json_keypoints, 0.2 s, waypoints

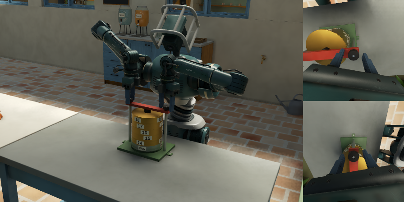R 345 -88 237, 0 -1 -100, -98 -22 0, 55. L 345 108 238, -1 0 -100, 32 95 -1, 55. Base. Camera 1578 701 727, -83 -45 -32, -49 87 3
{"right": {"points": [344.8, -86.7, 357.1, 381.6, -80.0, 237.1, 308.5, -96.3, 237.1]}, "left": {"points": [345.8, 108.1, 357.8, 356.9, 142.8, 237.6, 332.7, 72.2, 238.1]}, "base": [0.0, 0.0, 0.000]}

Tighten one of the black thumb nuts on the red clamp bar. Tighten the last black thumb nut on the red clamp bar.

{"right": {"points": [344.8, -86.6, 365.1, 381.6, -80.1, 245.1, 308.5, -96.2, 245.1]}, "left": {"points": [345.8, 108.1, 364.8, 356.9, 142.8, 244.6, 332.7, 72.2, 245.1]}}
